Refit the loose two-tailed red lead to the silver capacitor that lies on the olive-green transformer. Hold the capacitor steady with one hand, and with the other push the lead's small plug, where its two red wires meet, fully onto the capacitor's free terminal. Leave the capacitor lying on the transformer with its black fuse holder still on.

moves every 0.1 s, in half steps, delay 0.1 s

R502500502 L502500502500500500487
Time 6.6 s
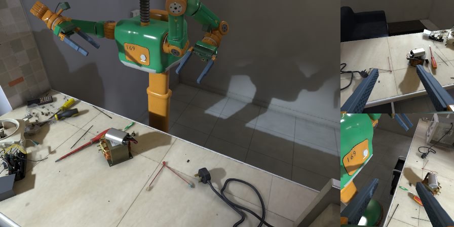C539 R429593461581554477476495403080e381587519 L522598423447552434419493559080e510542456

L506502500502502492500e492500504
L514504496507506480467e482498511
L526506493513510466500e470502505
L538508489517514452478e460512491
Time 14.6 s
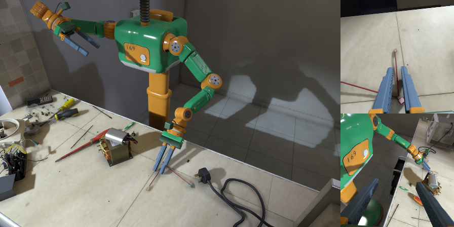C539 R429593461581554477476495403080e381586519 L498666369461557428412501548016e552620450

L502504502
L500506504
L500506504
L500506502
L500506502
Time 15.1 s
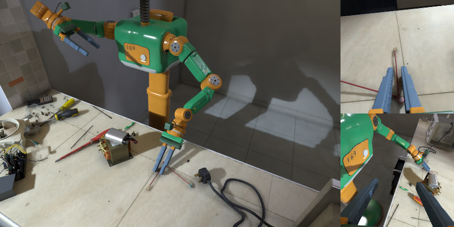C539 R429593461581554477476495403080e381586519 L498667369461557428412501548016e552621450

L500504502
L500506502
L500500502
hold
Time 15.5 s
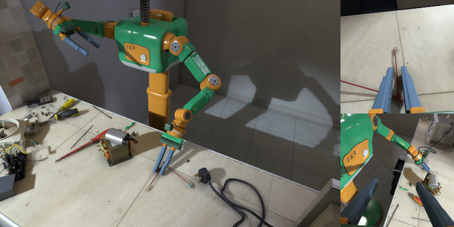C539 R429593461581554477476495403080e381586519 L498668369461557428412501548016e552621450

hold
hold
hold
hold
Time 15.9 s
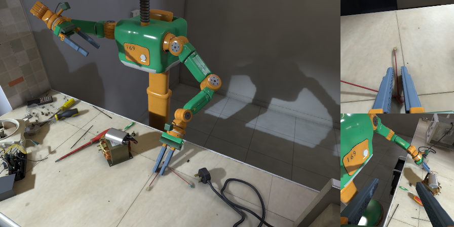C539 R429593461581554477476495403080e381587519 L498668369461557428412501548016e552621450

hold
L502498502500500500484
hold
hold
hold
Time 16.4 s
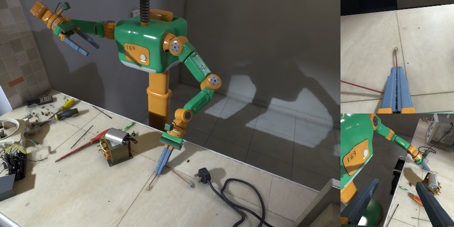C539 R429593461581554477476495403080e381587519 L498668368461557428412501548000e552621450

hold
hold
hold
R506500492494502498484 L500486502502500508500
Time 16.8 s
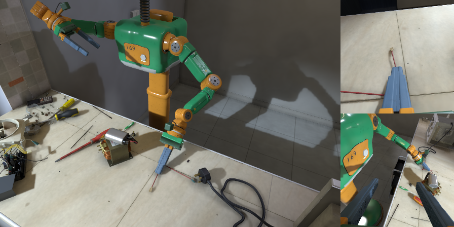C539 R429593461581554477476495403080e381586519 L498668369461557428412501548000e552621450

R514502482488506498460 L502472502504500516500
R523504471480508495460 L502458504507500526500
R527504465478510493475 L502452504507500530500
R519502477484506496500 L502464502505500522500e516454486
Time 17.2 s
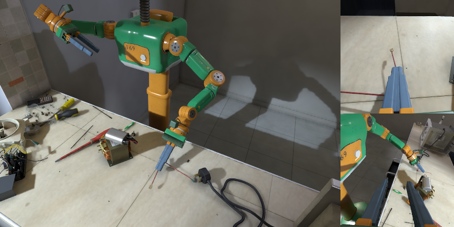C539 R432593456581549469472486405032e381588520 L498661369453554430413487548000e555616450

R508500492492504498500 L500484500e506460482
Le500470484
Le498476486
Le498478488
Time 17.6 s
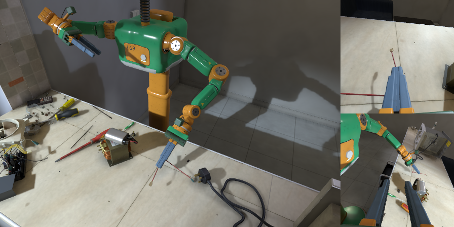C539 R434593454581547464469482407032e381589521 L498658368450552431414480548000e557608447

Le498482490
L500498504498502500500e498482490
Le496480488
hold
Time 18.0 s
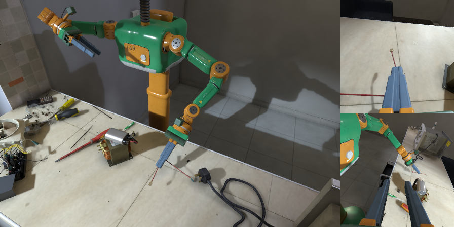C539 R434594454581546464469482407032e381589521 L498658368449552431414481548000e557604445

Le496486492
L500500504
L500498502500500498500e494484490
R500500504500500500488 Le492484488
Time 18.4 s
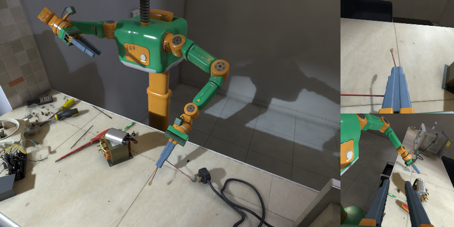C539 R434593454581546464469482407032e381589521 L498658369449552431415480548000e556601443

R508502490494502498500 L500486502502500510500
R521502473482506496500 L498470504507500524500
R527502465478510493500 L500462506509500530500
R523502469478510493500 L502464504507500528500
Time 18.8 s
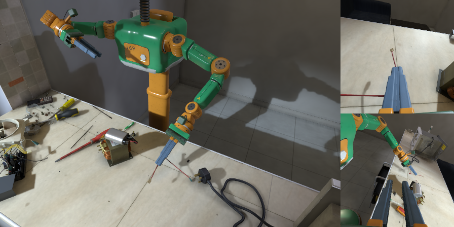C539 R437594450581542458466476409020e381590520 L498654369444549433417470547000e557599443

R521502473480508493500 L504470504507500526500
R521502469478508495500 L502466502507500526500
R525502463476510493500 L500458502507500530500e507526520
R527504459474512493500 L502448502507500536500e507524520
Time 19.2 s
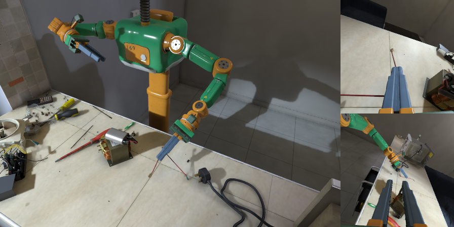C539 R441594442579532448459464416020e381592520 L498647369435541436425453546000e560601447

R529504459472514491500 L504444504507498536500
R529502459472514491500 L496426506505498534500
R529500459472512491500 L492410510507500534500
R527500459470512493500 L488396514507500532500
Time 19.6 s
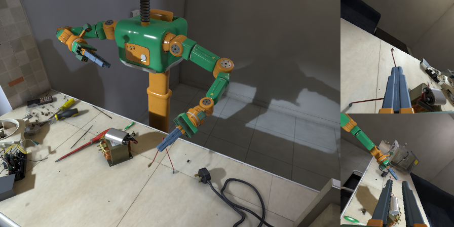C539 R448595433576516437450452428020e382597517 L497634370427528438439433542000e562603451

R527502461472514491500 L486392516505500530500
R527502461472514491500 L479392519505500530500
R529500461472512491500 L473396523505500530500
R527502461472512493500 L461408533505500530500
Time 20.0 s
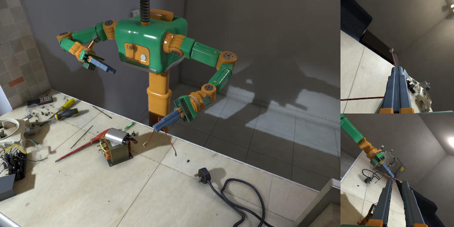C539 R454595424570498429441442444020e384602510 L492613372422516439455419537000e564596453

R527502461472512493500 L441422542503500528500
R525502463472512493500 L429436550503500526500
R525504463474512491500 L422442554503502524500
R523504467476512493500 L429446552503502522500
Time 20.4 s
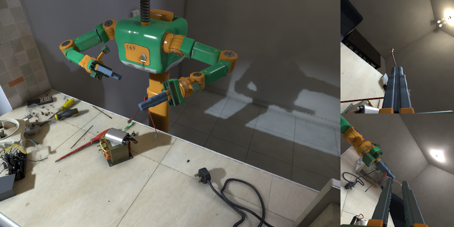C539 R460596415564480426434435461020e389609501 L480599380421504439471410533000e564595453

R519502473480510493500 L443454542501502518500
R515502480484508496500 L457464533502502514500
R508502488490506498500 L471474525500502510500
R504500496 L484484518500502506500
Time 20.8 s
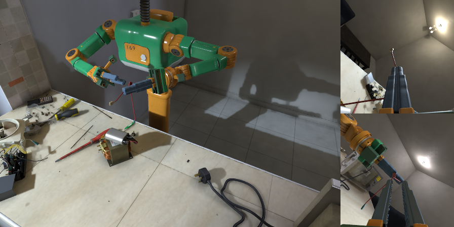C539 R464596409559468425430434473020e396616494 L469592387420497439480407531000e561588448

R502500500
hold
hold
hold
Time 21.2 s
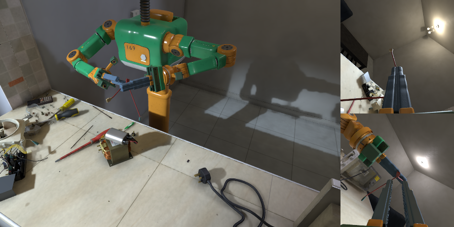C539 R465596408557467425429433475020e398617493 L467590388420495440483407531000e561586447

hold
hold
R498498508 L500498506
hold
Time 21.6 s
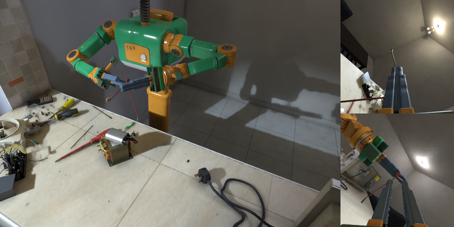C539 R465597408557467425430433475020e398617493 L467590388420495440483407531000e561586447

L498496506
hold
L500498506
hold
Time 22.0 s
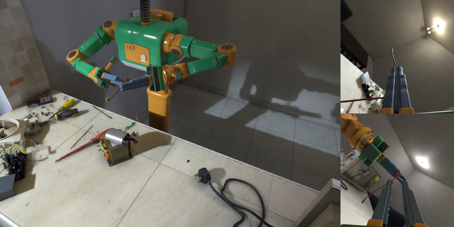C539 R464596409557467425430433475020e398617493 L467590388420495440483407531000e561586447

R502498502498500498500
R504496498500500496500
R508492492502500492500
R514488488502500488500
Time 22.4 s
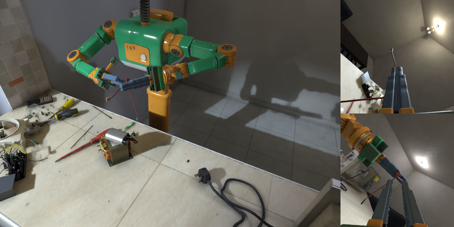C539 R465596408557466425428435475020e398618493 L467590389420495440483407531000e561586447

R516488482502500486497
R519488481504500486500
R517488480504500488500
R514490484
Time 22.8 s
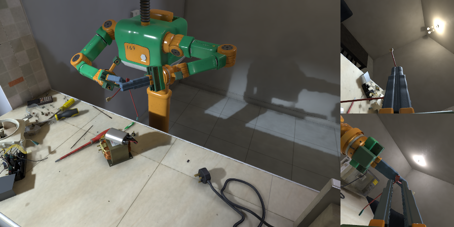C539 R469594403554462424422443474017e403619488 L467590389420495440483407531000e561586447

R510490488
R506492492
R502496496
hold
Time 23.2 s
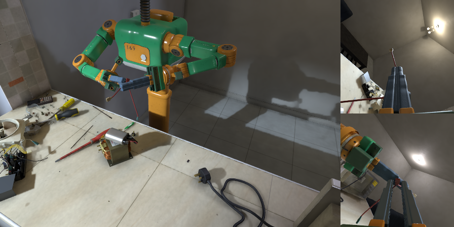C539 R471592400553462424422444473017e407619485 L467590389420495440483407531000e561586447

R500498504
L500498504
R500498504500500498500
hold
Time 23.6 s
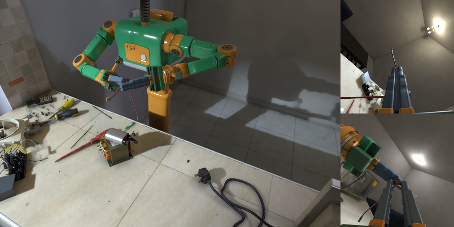C539 R471592400553462424421444473017e407619485 L467590389420495440483407531000e561586447

hold
hold
hold
R500498504500500500483
hold
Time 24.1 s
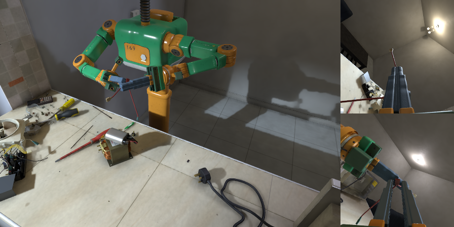C539 R471592400553462424421445473017e407619485 L467590388420495440483407531000e561586447

hold
hold
hold
hold
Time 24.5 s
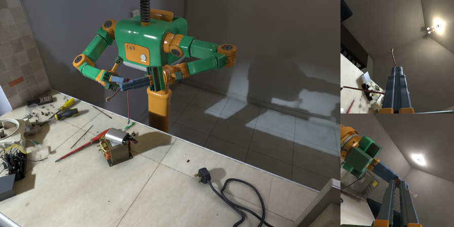C539 R471592400553462424421445473009e407619485 L467590388420495440483407531000e561586447

hold
hold
hold
hold
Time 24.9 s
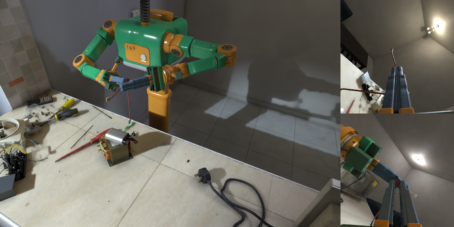C539 R471592400553462424421445473009e407619485 L467590388420495440483407531000e561586447

hold
L500498504500500500522
hold
hold
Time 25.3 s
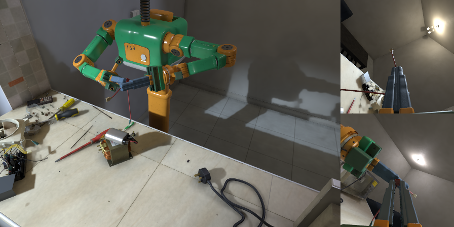C539 R471592400553462424421445473009e407619485 L467590388420495440483407531008e561586447

hold
R494500508 L512500504
R484500516 L528502505500498500500
R469498521 L536508505500500496538
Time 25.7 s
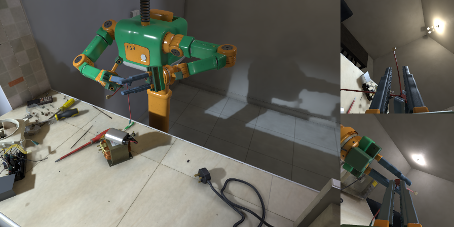C539 R471592400553462424421445473009e407619485 L468590388420495440483407531022e561587448

R455496521 L536516505496504492500
R460496517498500500500 L530516503494504490500
R478496509
Le500508502
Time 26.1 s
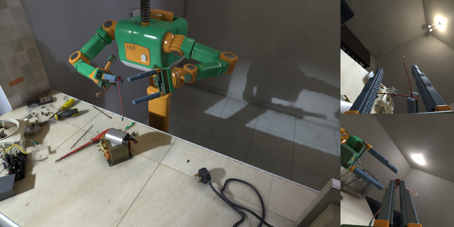C539 R463592404553462424421444473009e401618490 L475592388419497442479408533060e565596454

hold
L500498504500502500500e498514500
Le498514500
hold
